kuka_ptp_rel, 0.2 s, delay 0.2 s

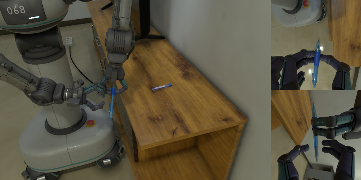R joints 83 -11 36 83 -59 45 -18, 297 174 113, 25 95 -21, 7 19 98, 22, tips 0 -17 84, 8 16 85, -8 16 85. L joints 126 24 3 119 -27 -13 -94, 266 198 104, -5 -21 -98, 25 94 -21, 6, tips 0 11 85, 8 -6 84, -8 -6 84. Torso joints 31. Camera 809 145 493, -80 18 -58, 26 96 -6

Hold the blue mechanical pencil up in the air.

R: PTP_REL {A1 -1.74, A2 0.08, A3 2.41, A4 -2.61, A5 -1.74, A6 -2.82, A7 0.99}
L: PTP_REL {A1 0.29, A2 0.02, A3 -0.03, A4 0.13, A5 0.02, A6 -0.16, A7 0.01}
L: GRIP(0.0)
L: SET_thumb({thumb_x 0.0, thumb_y -0.5, thumb_z -1.7})
SET_torso({t1 -1.2})
